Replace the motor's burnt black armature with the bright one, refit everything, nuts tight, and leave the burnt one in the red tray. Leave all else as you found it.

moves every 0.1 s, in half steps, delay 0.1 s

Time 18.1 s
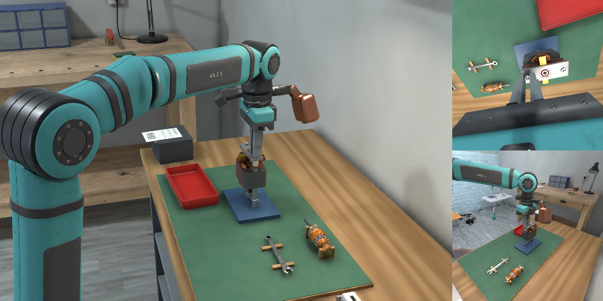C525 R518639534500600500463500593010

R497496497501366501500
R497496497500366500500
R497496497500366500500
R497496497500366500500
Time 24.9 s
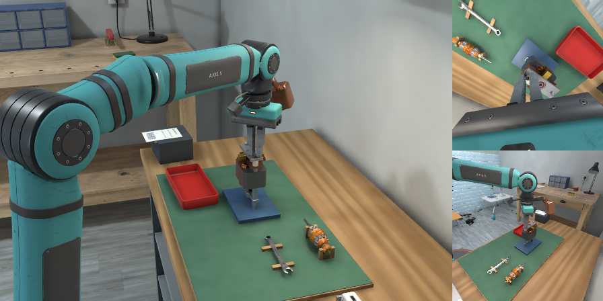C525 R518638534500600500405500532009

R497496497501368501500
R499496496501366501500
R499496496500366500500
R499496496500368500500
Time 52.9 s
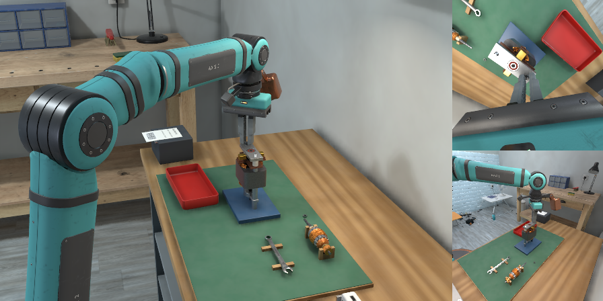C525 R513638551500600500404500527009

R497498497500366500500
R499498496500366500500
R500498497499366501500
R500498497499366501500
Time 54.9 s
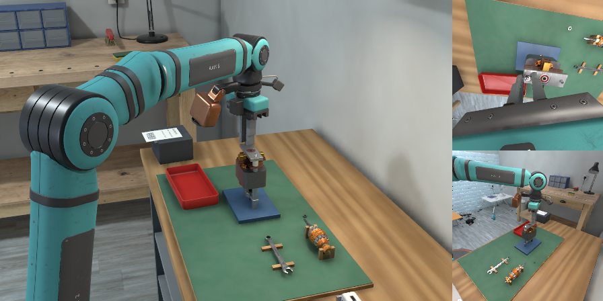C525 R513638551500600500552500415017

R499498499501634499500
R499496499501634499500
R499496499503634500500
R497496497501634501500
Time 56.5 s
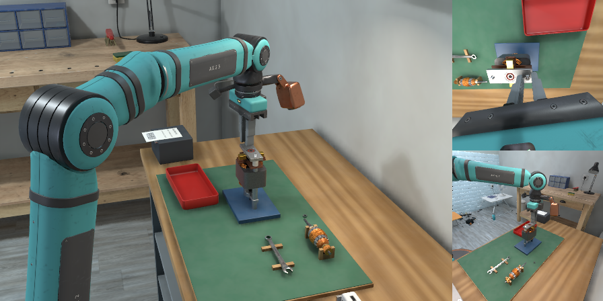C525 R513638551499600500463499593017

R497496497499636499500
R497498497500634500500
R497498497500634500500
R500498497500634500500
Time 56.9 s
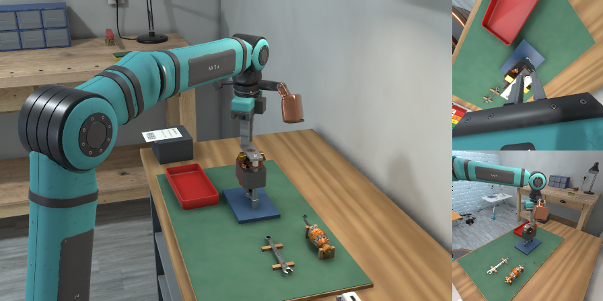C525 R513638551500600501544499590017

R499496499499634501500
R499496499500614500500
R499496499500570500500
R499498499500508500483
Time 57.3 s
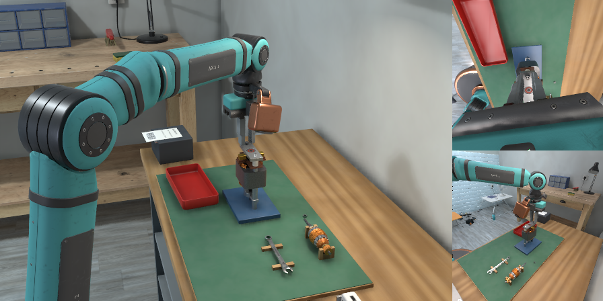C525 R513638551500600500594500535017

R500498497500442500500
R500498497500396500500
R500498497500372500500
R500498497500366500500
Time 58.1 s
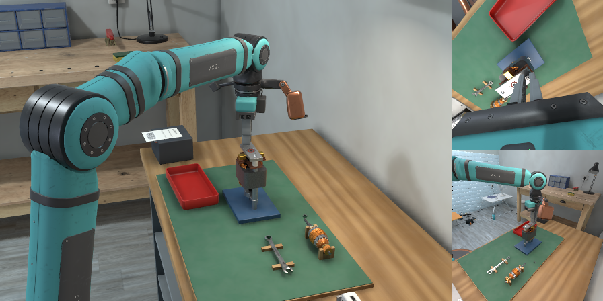C525 R513638551499600500503501600009

R499498499501366499500
R499498499503366500500
R499498499503366500500
R499498499501366501500
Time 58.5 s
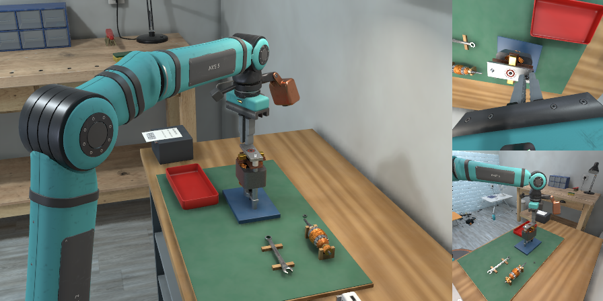C525 R513638551500600500429500570009

R499498499500366500500
R499498499500366500500
R499498499501366501500
R499498499501366501500
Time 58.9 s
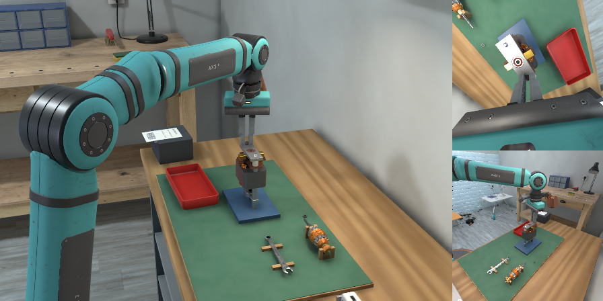C525 R513638551500600499400500495009

R499498499501366501500
R499498499500366500500
R499498499500366500500
R499498499500366500500
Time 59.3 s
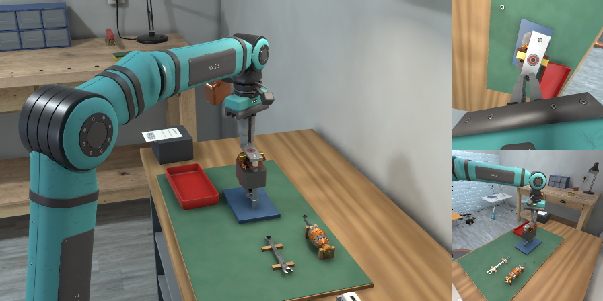C525 R513638551500600500437500423009

R499498499500366500500
R499498499500366500500
R497498497500366500500
R497498497500366500500
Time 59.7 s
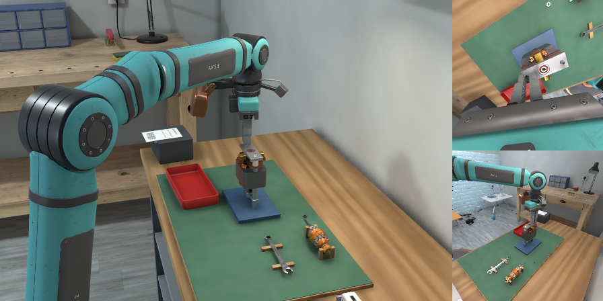C525 R513638551500600500514500401009

R497498497500378500500
R497498497499420501500
hold
hold
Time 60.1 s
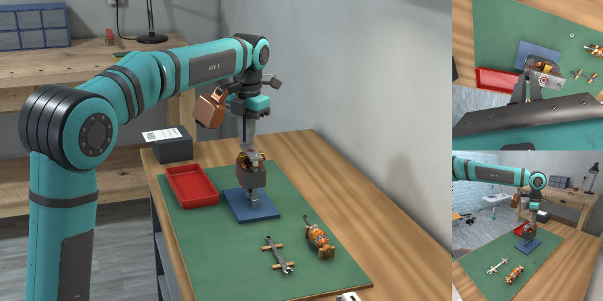C525 R513638551500600500571500430009

R497498497500498500500
hold
hold
R499498499500546500510
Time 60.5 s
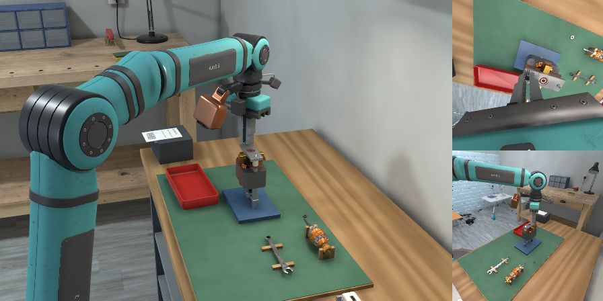C525 R513638551500600500573500431009

R499498499500594500508
R499498499500626500500
R499496496500634500500
R499496496500634500500
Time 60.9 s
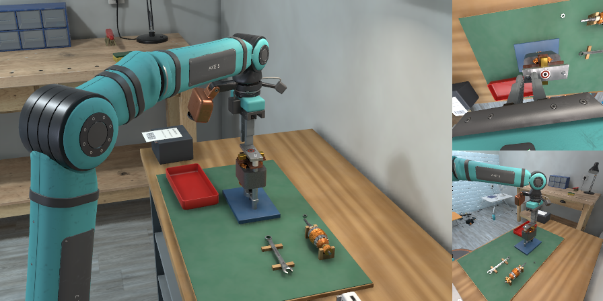C525 R513638551500600500526500404017

R499496496500634500500
R499498499500634500500
R499498499501634499500
R499498499501634499500
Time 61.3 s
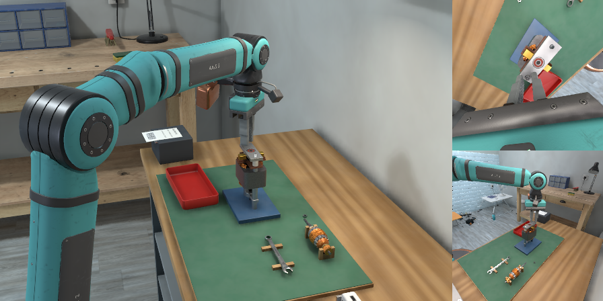C525 R513638551500600499447499415017

R497496497501634499500
R497496497501634499500
R499496499500634500500
R499496499500634500500
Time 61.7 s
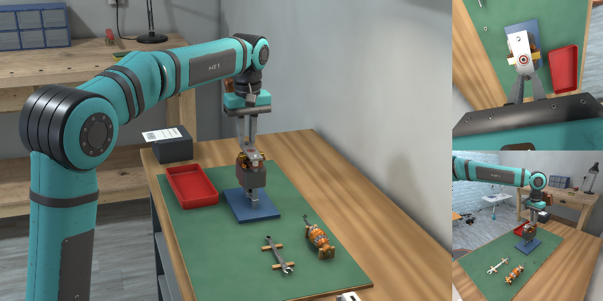C525 R513638551500600500402500482017

R500498497500634500500
R499498496501634499500
R497496497501634499500
R497496497501634499500
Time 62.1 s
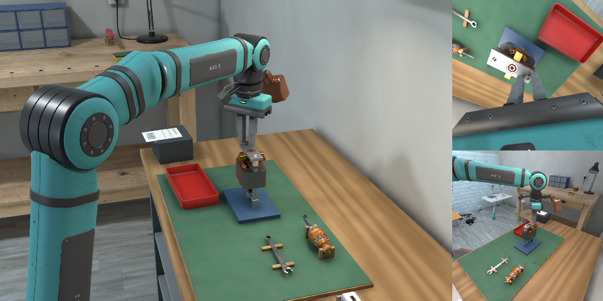C525 R513638551500600500421500561017

R499496499500634500500
R499498499500634500500
R499498499500634500500
R499498499500634500500
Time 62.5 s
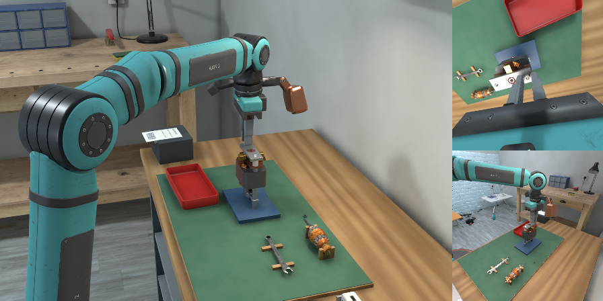C525 R513638551500600501491499600017

R497496497499634501500
R497496497499634501500
R499496499499634501500
R499498499500632500500
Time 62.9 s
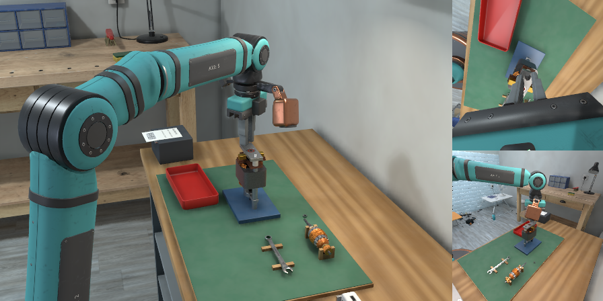C525 R513638551500600500568500574017

R500498497500598500500
R499498496500550500483
R500496497500480500500
R499496499500422500500
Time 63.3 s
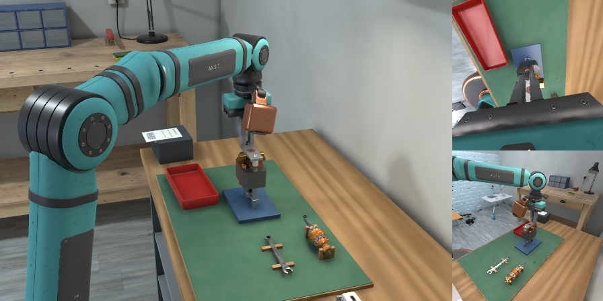C525 R513638551500600501595500530009

R499496499500386500500
R499496499500372500500
R499496499500370500500
R499496499501370499500
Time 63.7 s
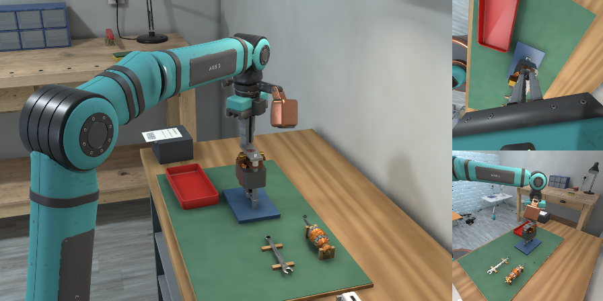C525 R513638551499600500556500583009

R499496499501370499500
R499496499501368499500
R497496497501368499500
R497496497501368499500
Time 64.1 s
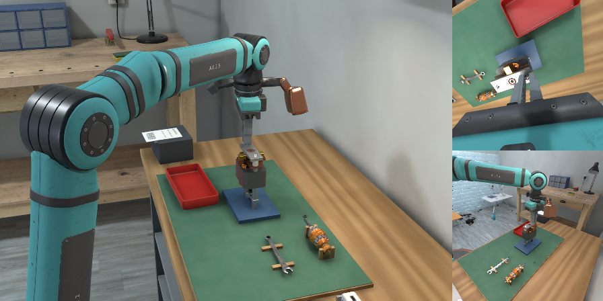C525 R513638551500600499478500598009

R497496497501370499500
R497496497500370500500
R497496497500370500500
R497496497501370501500
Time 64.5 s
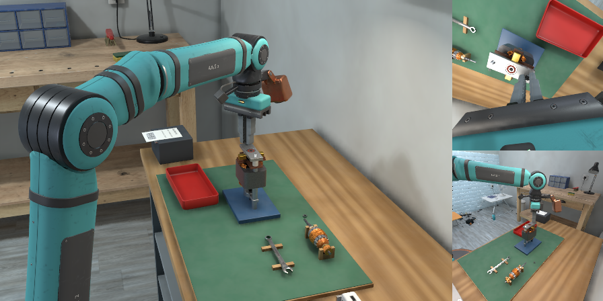C525 R513638551501600500414501552009

R497496497501368501500
R499496496499368501500
R499496496499370501500
R500494497500370500500
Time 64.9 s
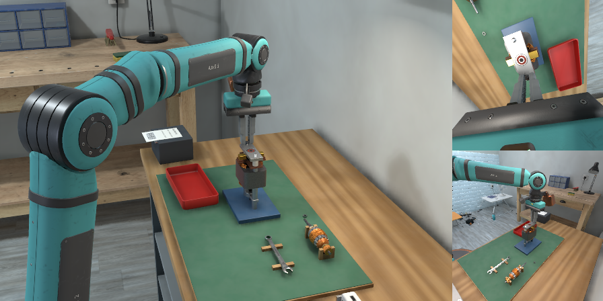C525 R513638551500600500404500473009

R499494499500370500500
R499492499500368500500
R499492499500372500500
R499492496500406500500
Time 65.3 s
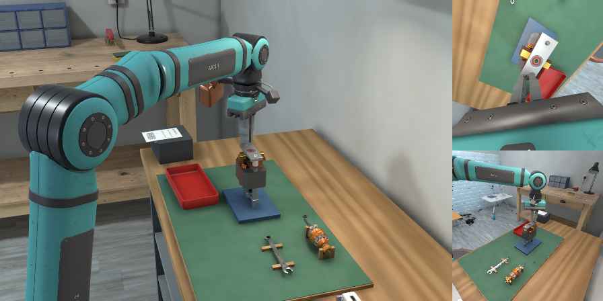C525 R513638551500600500453500412009

R499496496500450500500
hold
R499498499
hold
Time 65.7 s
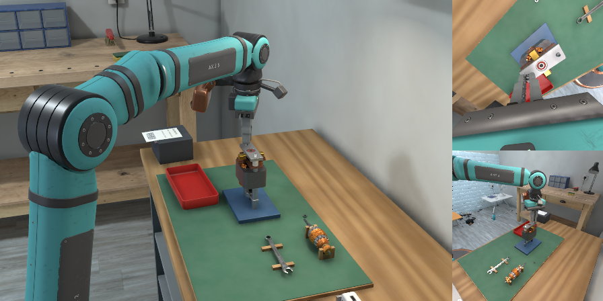C525 R513637551500600500483500401009

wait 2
R497488497
R492480494
R473478482500504500500
R451484467500510500500
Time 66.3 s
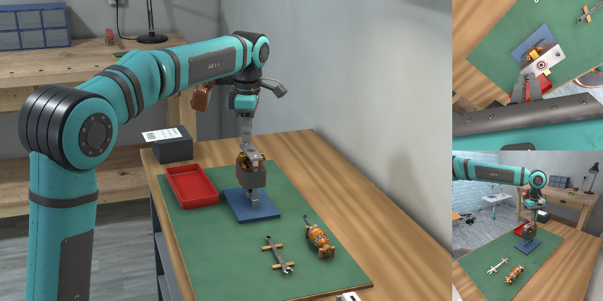C525 R513636551500600500483500402009

R423500448500530500500
R402518438500548500500
R395548433500564500500
R401574436500572500500
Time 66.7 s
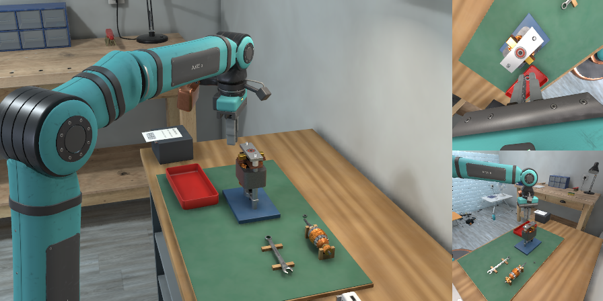C525 R501636544500600500468500405009

R418600445501576501500
R434616457501576501500
R452628468501572501500
R467630479500566500500
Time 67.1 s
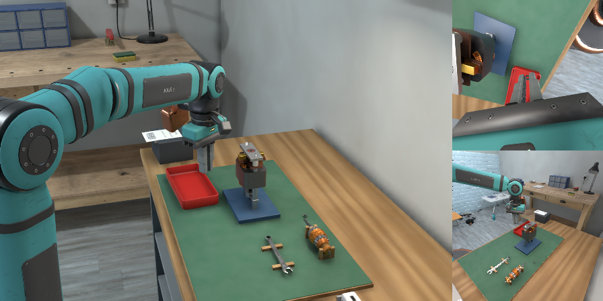C525 R486653534500600500429500429009

R481616485500548500500
R490594492500530500500
R495564494
R497540497
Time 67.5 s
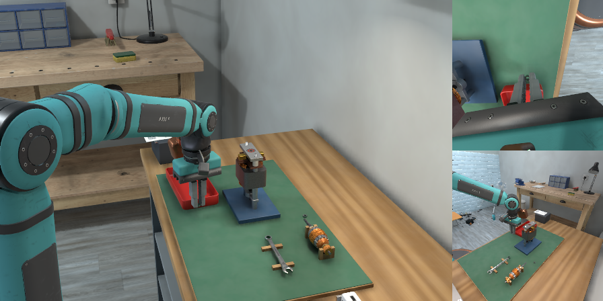C525 R482674531500600500410500456009

R499518499
R499506499
hold
hold
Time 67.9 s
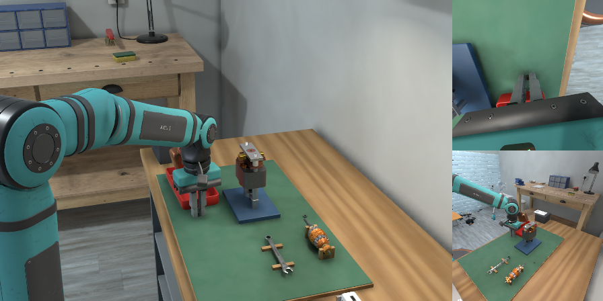C525 R482680531500600500409500458009

hold
R499498499500500500511
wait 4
R499496499
hold
hold
hold
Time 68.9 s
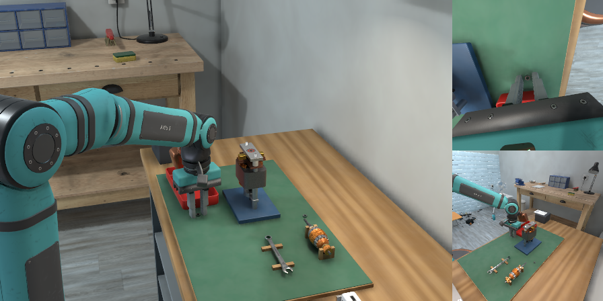C525 R482680531500600500409500458020

R499482499
R499462499500504500500
R500432497500518500500
R503410497500538500540
R507392499501564499540
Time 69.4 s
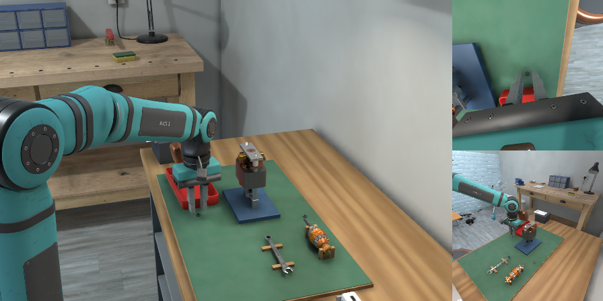C525 R482674531500600500408500461020

R513386502501586499540
R522386507500600500540
R534390510500604500540
R549400515500606500522
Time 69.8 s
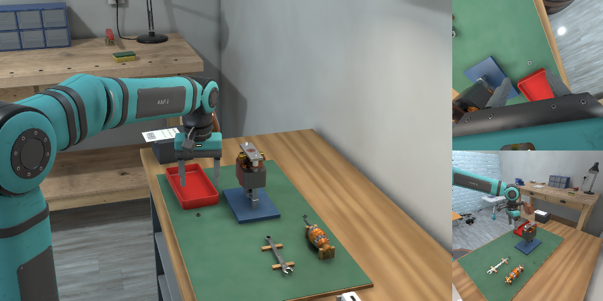C525 R484655532500600500400500507082

R563408518500606500500
R577422525500604500500
R588436528500602500500
R595452530500594500500
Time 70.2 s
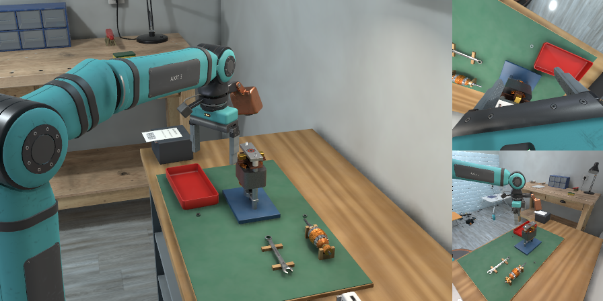C525 R494638535500600500425499566104

R595468530499582499500
R581486523499558499500
R560504518499534499500
R535514509
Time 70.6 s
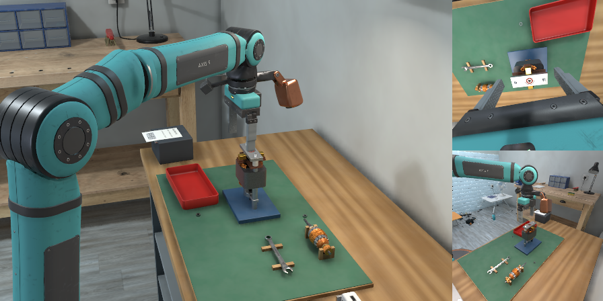C525 R511632541500600500468500595104

R515520502
R503516500
R499510499
hold
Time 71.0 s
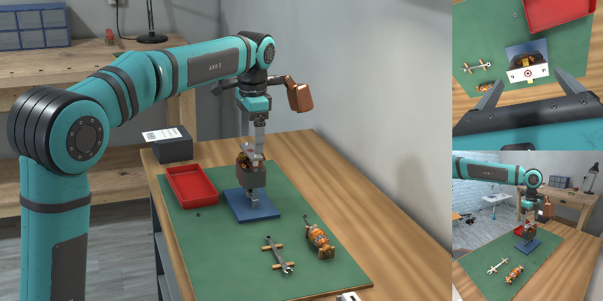C525 R515635542500600500474500596104

hold
hold
R499508499
R499520499
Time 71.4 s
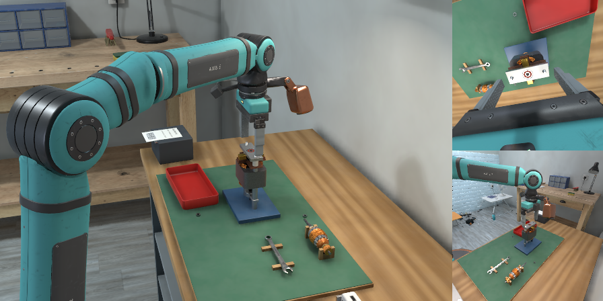C525 R515636542500600500473500596104

R499526499
R497522497
R497512497
hold
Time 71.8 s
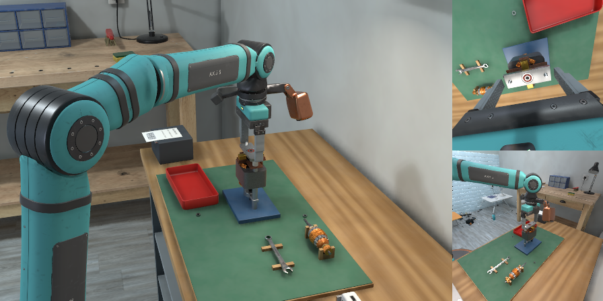C525 R515641543500600500473500596104

hold
R499498499500502500460
R499498499500502500460
R500498497500500500460
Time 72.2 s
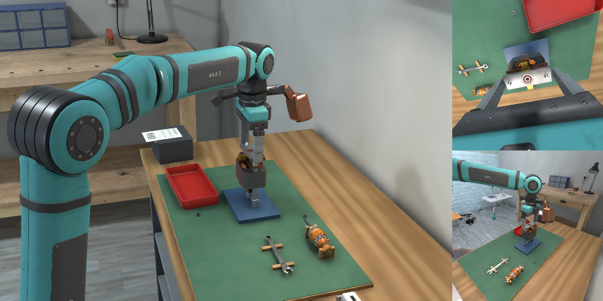C525 R515641543500600500474500597091

R500498497500500500490
R499498496500500500490
R497498497500500500490
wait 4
R499482499
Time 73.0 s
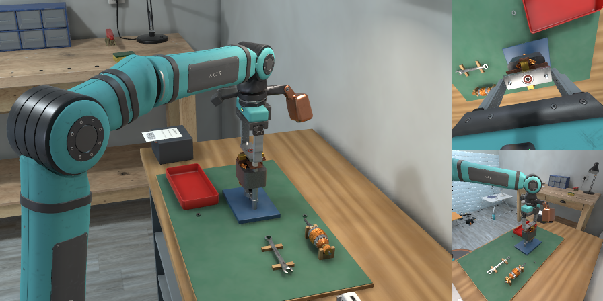C525 R515641542500600500474500597091

R499464499
R503444503
R508438509
R521452529
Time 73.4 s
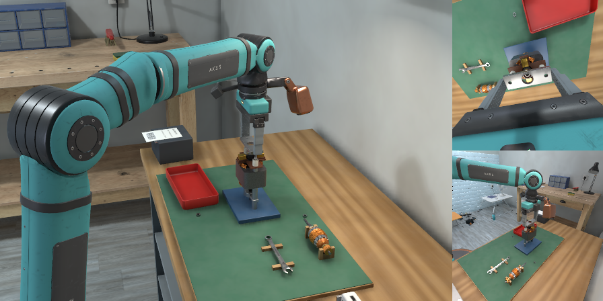C525 R516635543500600500474500597091

R535476550
R551514573
R561544585
R560576583
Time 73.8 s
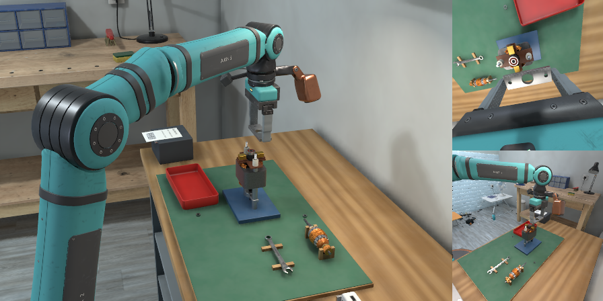C525 R522633553500600499474500597091

R553596573
R539614554
R528626539
R516630523
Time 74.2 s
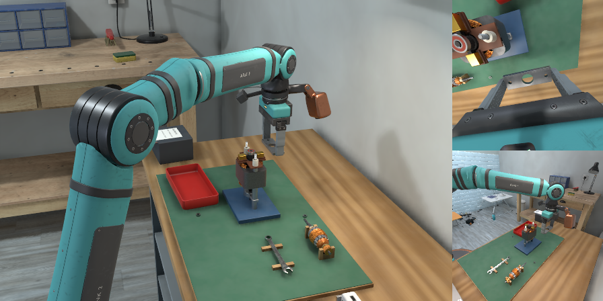C525 R532651566500600499474501597091

R509628513
R504608504
R501586501
R499556499
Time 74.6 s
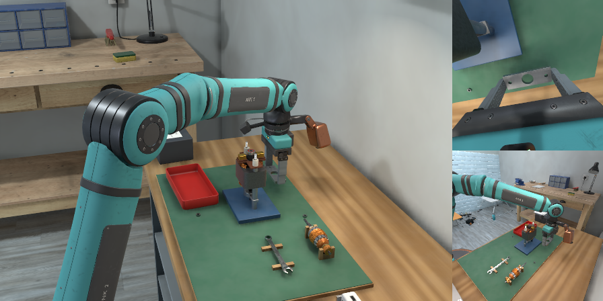C525 R534673568500600499474500597091

R499534499
R499516499
hold
hold
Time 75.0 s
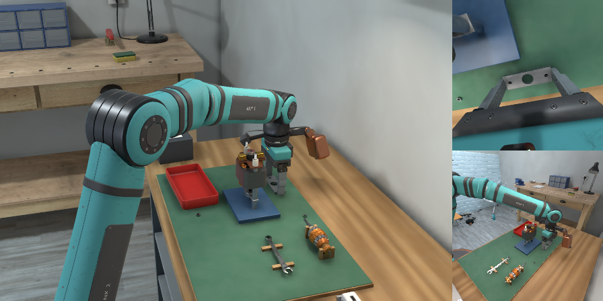C525 R534680569500600500474500597091

hold
R497496497500500500513
hold
hold
R500496497
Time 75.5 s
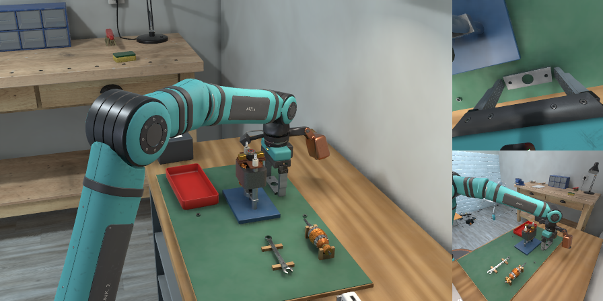C525 R533680568500600500474500597104

hold
hold
hold
R499482499
R499462499
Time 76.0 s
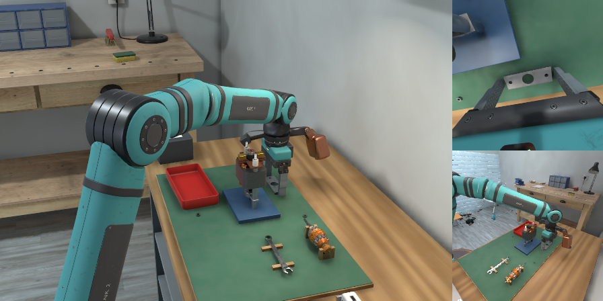C525 R534680568500600500474500597104

R497430497
R496406496501500499460
R493384490501500499460
R488370484500500500460
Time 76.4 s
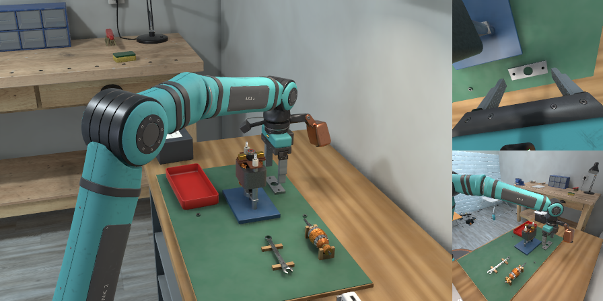C525 R533667568500600500474500597083

R480368472500500500460
R469374458
R455390436
R443408420
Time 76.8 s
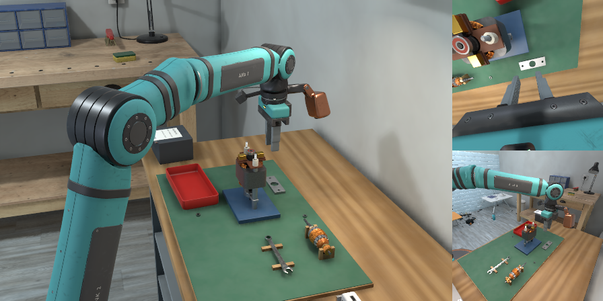C525 R530645563500600500474500597032

R436434409
R437454411
R448478425
R460492444
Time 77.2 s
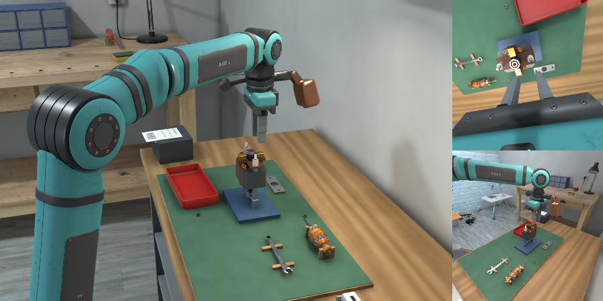C525 R519634548501600500474500597032

R477506469
R489512485
R496512496
hold
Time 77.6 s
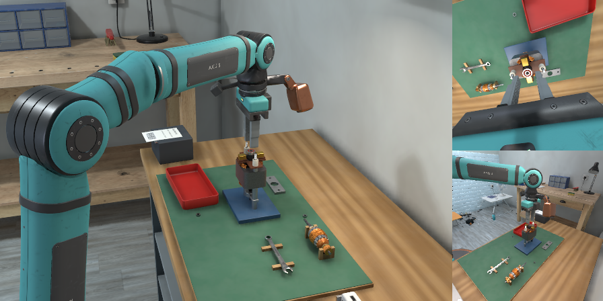C525 R515635543500600500474500597032

R497502497
hold
hold
hold
